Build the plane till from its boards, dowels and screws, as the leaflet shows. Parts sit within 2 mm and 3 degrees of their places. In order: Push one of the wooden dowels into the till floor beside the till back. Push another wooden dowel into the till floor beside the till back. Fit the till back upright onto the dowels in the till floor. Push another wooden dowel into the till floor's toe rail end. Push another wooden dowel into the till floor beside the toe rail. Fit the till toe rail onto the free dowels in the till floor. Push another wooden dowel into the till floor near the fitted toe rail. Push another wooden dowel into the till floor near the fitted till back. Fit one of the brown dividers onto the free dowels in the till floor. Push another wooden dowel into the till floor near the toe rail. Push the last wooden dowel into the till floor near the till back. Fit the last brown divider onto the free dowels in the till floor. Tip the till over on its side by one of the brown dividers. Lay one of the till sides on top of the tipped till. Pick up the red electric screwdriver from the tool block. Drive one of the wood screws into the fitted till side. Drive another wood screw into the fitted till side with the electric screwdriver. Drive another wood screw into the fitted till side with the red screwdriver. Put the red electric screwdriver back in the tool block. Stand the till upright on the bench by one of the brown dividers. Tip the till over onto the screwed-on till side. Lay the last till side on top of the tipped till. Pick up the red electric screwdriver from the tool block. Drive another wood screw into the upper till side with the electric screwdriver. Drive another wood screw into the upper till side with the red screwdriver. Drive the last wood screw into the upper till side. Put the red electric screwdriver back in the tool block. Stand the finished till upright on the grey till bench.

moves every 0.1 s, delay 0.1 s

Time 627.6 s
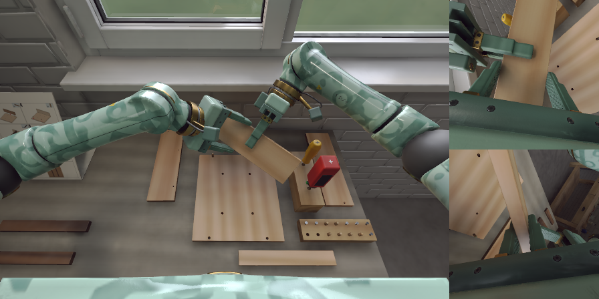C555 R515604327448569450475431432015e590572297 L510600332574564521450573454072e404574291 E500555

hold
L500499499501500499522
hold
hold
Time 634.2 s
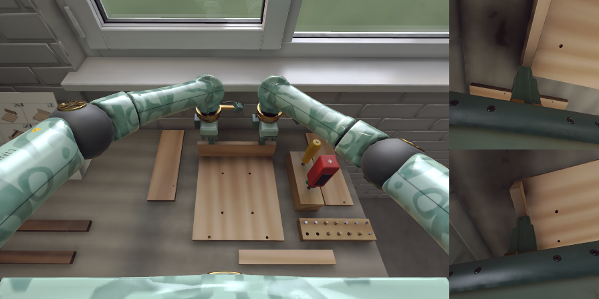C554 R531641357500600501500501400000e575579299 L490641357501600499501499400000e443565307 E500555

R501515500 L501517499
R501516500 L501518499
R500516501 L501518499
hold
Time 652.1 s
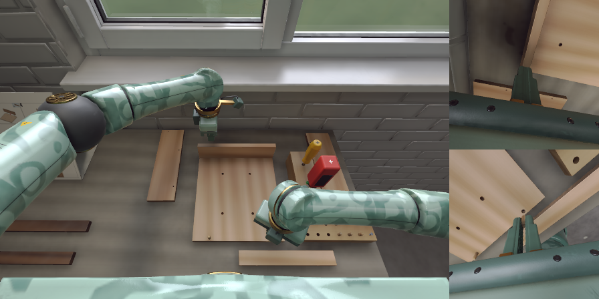C555 R532650286500600501586501449006e605586276 L490636356501600500501500400000e440562307 E500555

hold
hold
R500502500
R500505500
R500508499499500500500
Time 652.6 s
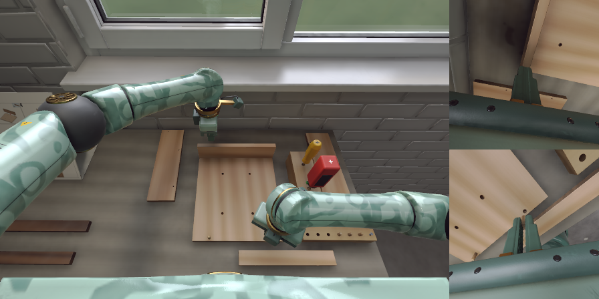C555 R531651286499600501586501450006e604587276 L490636357501600500501500400000e440562307 E500555

R500510498
R500511499
R500510499
R500509500
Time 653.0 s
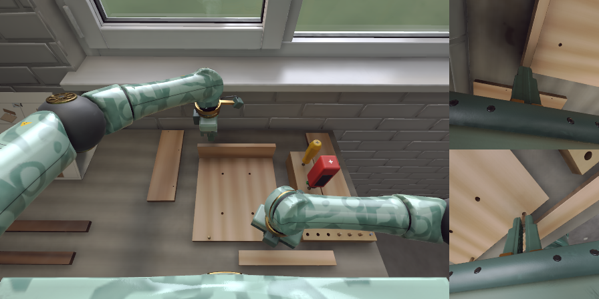C555 R531655285499600500586501450006e603588275 L490636356501600500501500400000e440562307 E500555

R500508500
R500508499
R500509500
R500510500
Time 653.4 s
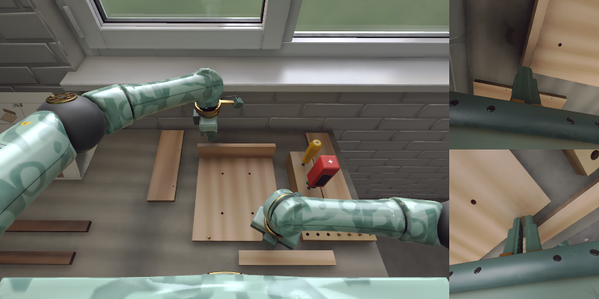C555 R531659286500600501586501450006e602590274 L490636357501600500501500400000e440562307 E500555

R500511500
R500511500
R500511500
hold
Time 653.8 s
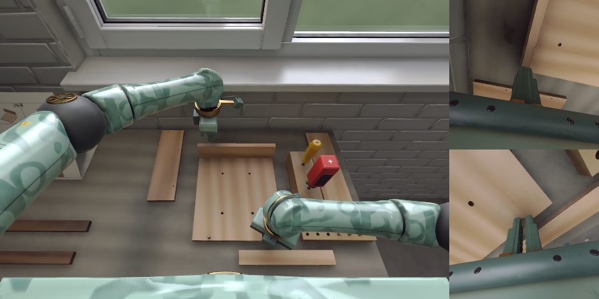C555 R531661286499600500586501450007e602590274 L490636357501600500502500400000e440562307 E500555

hold
hold
R500504500
R500501500500500500514
R500497500
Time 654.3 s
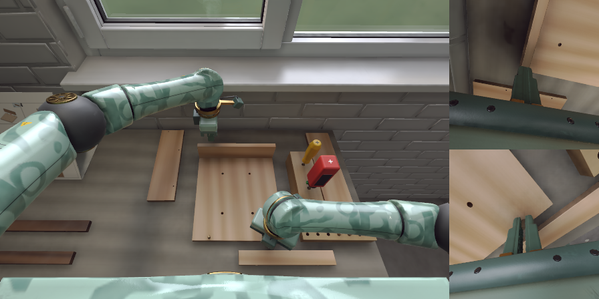C555 R531661286500600500586501450006e602590273 L490636357501600500501500400000e440562307 E500555

R500491500
R501485499500502500500
R502482497500505500533
R506484495500510500500
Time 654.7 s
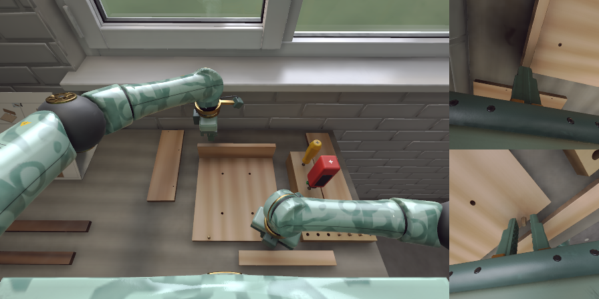C555 R532658285500600500586501449020e603589274 L490636356501600500501500400000e440562307 E500555

R509487494500515500500
R511491492500519500500
R512495491500521500500
R513497490500522499500
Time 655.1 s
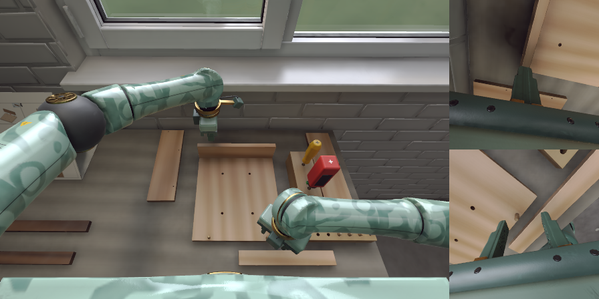C555 R535652283499600501574501433053e607587272 L490636357501600500501500400000e440562307 E500555

R513498491500522500500
R514499490500522500500
R514499490500523500500
R513500490499523500500
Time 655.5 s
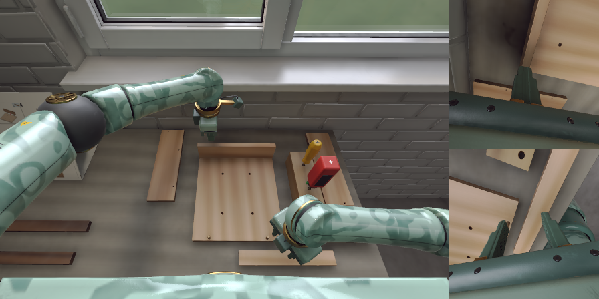C555 R541651279499600501548501413053e612586267 L490636356501600500501500400000e440562307 E500555

R513502491500522500500
R513503491500521499500
R512503491500520500500
R509502493500515500500
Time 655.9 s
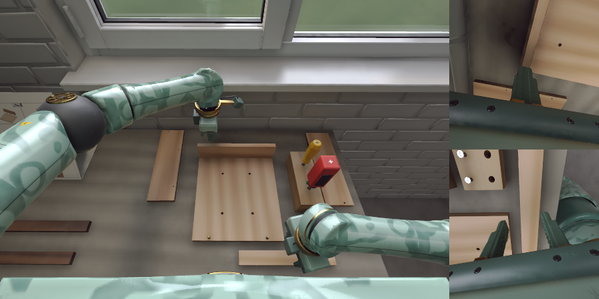C555 R546652275500600500517500401053e617584261 L490636356501600500501500400000e440562307 E500555

R507502495500511500500
hold
hold
hold
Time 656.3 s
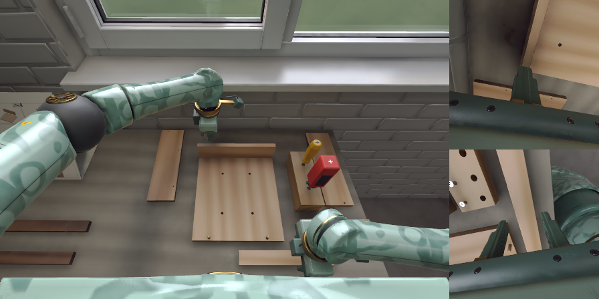C555 R549653273499600501500501400053e620583258 L490636357501600500501500400000e440562307 E500555

R500505499
R500511499
R500517499
R500521499
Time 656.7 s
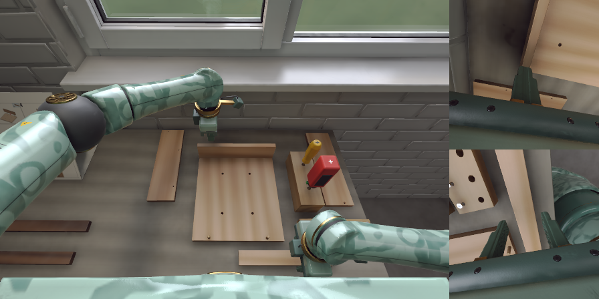C555 R549655273500600501500501400053e619584257 L490636357501600500501500400000e440562307 E500555

R500520499
R500517499
R500512499
R500508499
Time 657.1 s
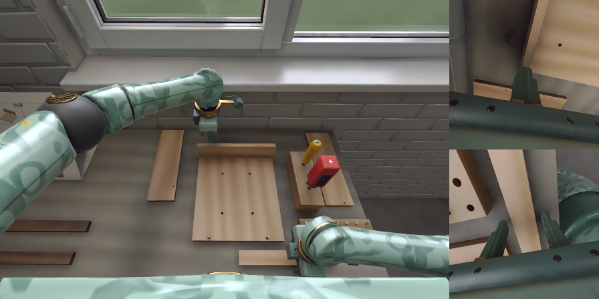C555 R549664273500600500500500400053e617587256 L490636357501600500501500400000e440562307 E500555

R500504499
R500501500
hold
R500500500500500499460
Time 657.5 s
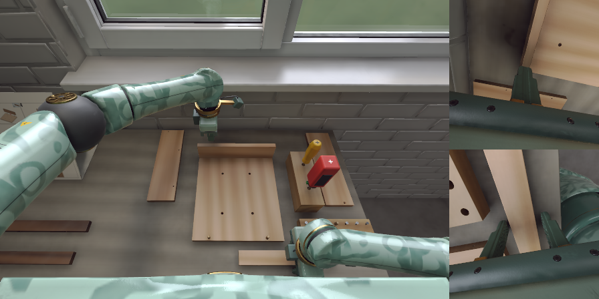C555 R549666273500600501500501400053e617587256 L490636357501600500501500400000e440562307 E500555

R500500500500500499460
R500500500500500500460
R500500500500500500490
R500500500500500500490
R500500500500500500490
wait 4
R500496500 L501493495498496499540
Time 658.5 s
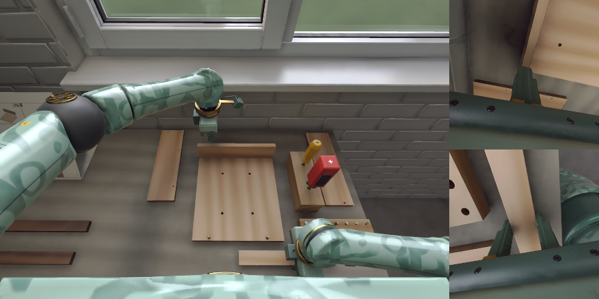C555 R549666273500600501500501400037e617588256 L490636357501600500501500400000e440562307 E500555

R500491500500501501500 L503485489497490497500
R500482500 L504474482495484495500
R499474500 L506467476493479494500
R496469505 L507461474491475494500
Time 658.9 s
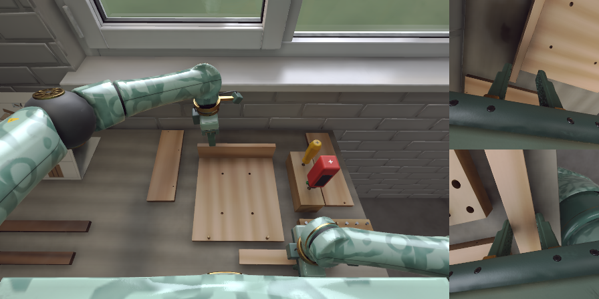C555 R549662273499600501500501400037e618586256 L491630352505600496514496401040e435560308 E500555

R491468510 L508460473490474494500
R485469518 L508460472489474495500
R479469526 L508459471488475495500
R476468533 L507460472487476496500
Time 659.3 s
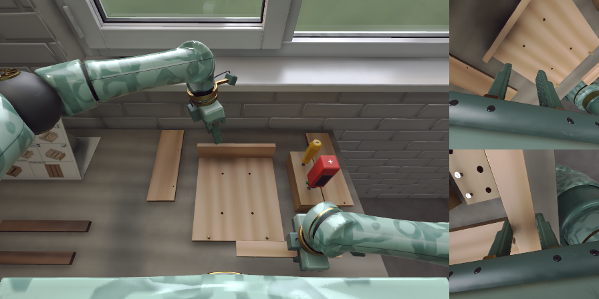C555 R546649277499600501499501400037e617584261 L495613341516598488548481414040e426551308 E500555

R474466539501499501500 L507462474487477497500
R473469544503497504500 L506470480490481498500
R471473548505494506500 L504479486493488498500
R467477550510490510500 L502489492496494499500
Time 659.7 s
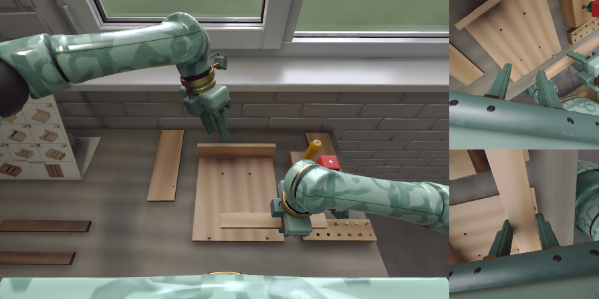C555 R535636293497600502501502400037e608583276 L498598331525594479571467437040e420543308 E500555

R464480550515486514500 L501496497498498499500
R464481549518484516500
R464479548520483516500
R465477546522483516500
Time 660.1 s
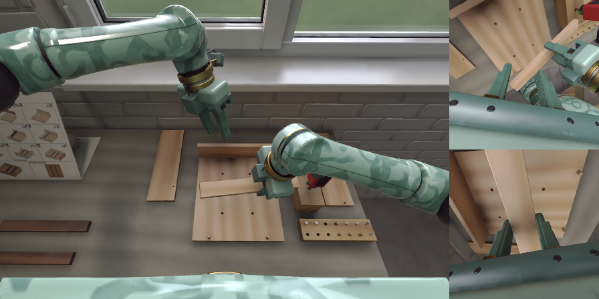C555 R521626314478596517518521404037e602583282 L498595329528593477573464443040e419542308 E500555

R468475543523484515500
R473474537524485514500
R478475531525486513500
R484478523527487512500
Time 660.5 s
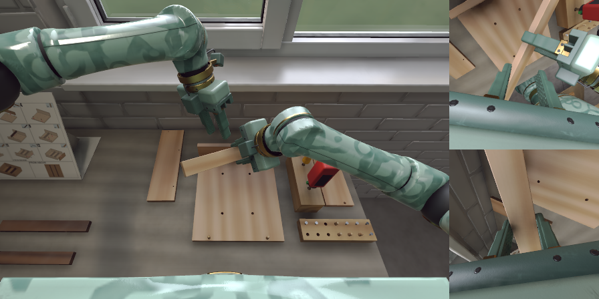C555 R507616332453580537531554422037e599585282 L498596329528593477573464442040e419542308 E500555

R490481516528488511500
R499486504527490510500
R505490495527491510500
R508495490522493508500
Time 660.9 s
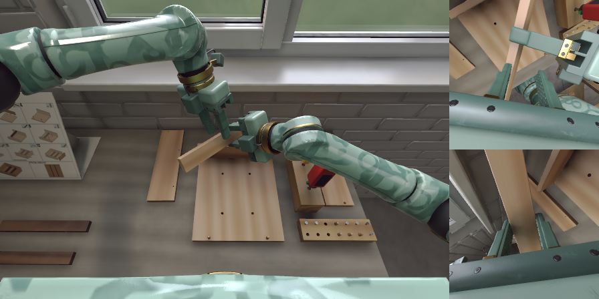C555 R502608339434554553531583454037e602588276 L498596329528593477573464442040e419542308 E500555

R508499490515495505500
R505500493508498502500
R501500497503499501500
hold
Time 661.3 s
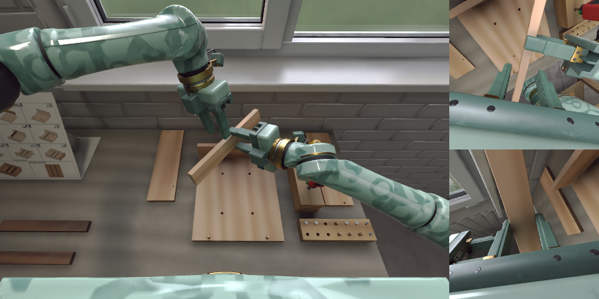C555 R505607336427535558527594477037e608590266 L498596329528593477573464442040e419542308 E500555

hold
L502504499
L504510498
L506518496
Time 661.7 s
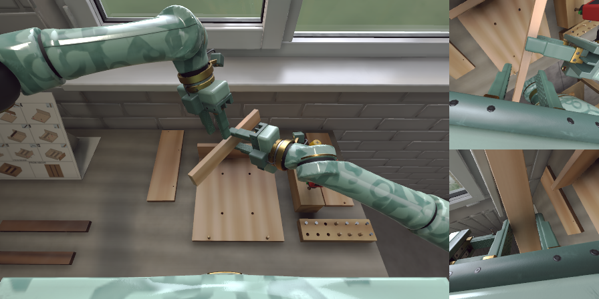C555 R505607336426535558526594478037e608590266 L498596329528593477573464442040e419542308 E500555

L507522495
L507523495
L506520496501500501500
L504514497
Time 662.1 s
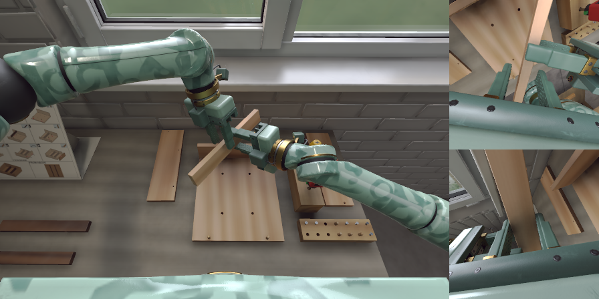C555 R505607336426535558526594478037e608590266 L501605328528593477574464443040e421547308 E500555

L503508497
L501504498
hold
hold
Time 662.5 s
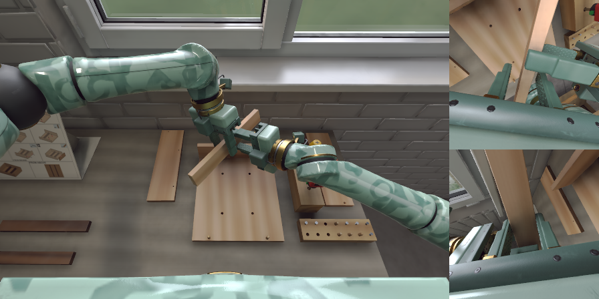C555 R505607336426535558526594478037e608590266 L502609327527594477574465442040e423550308 E500555

L500499500500500499460
hold
hold
hold
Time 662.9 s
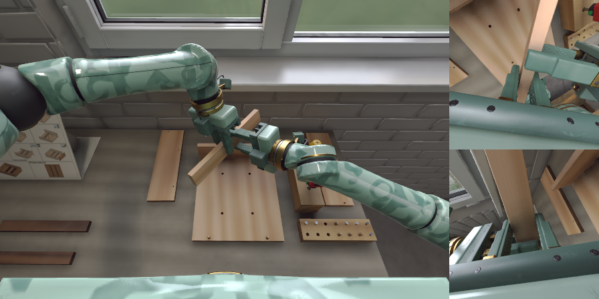C555 R505607336426535558526594478037e608590266 L503609327528593477573464442014e422550308 E500555

R501499499
hold
hold
R501499499500500500522
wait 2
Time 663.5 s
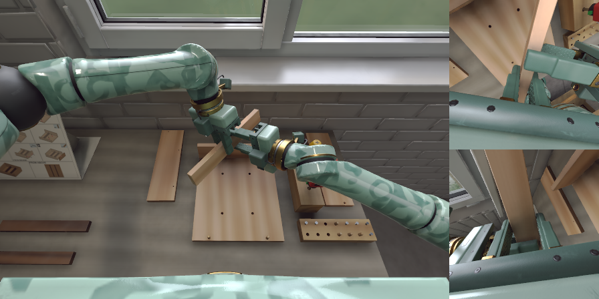C555 R505607336427535558526594478054e608590266 L502609327528593477573464442014e422550308 E500555

hold
R501499498
R504498496
R511495491
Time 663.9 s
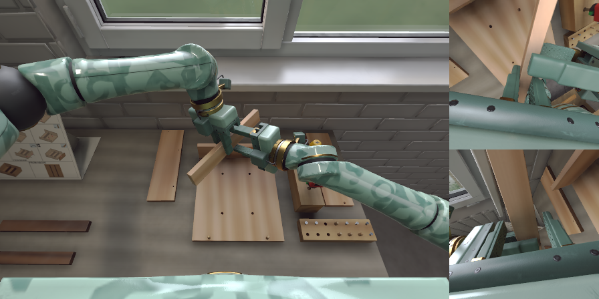C555 R506607336426535558526594478059e608590266 L502609327527593477574464442014e422550308 E500555

R520492485499501500500
R528493479495502499500 L501501498501501500500
R534497474489503497500 L501503495501503501500e501498501
R539504472483505494500 L501510487503507501500e501501500
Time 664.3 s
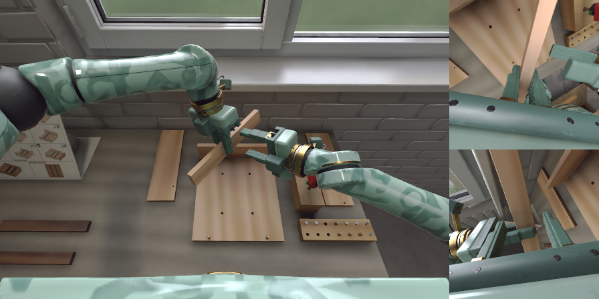C555 R515604329428538558527592472059e616586261 L503610326527594477573465441014e422550308 E500555

R541511472478507492500 L502520478507513501500
R544516471475509491460 L503530467509519502500
R544519471474511490460 L504536461510522503500
R545521471474512489460 L505539458511524504500
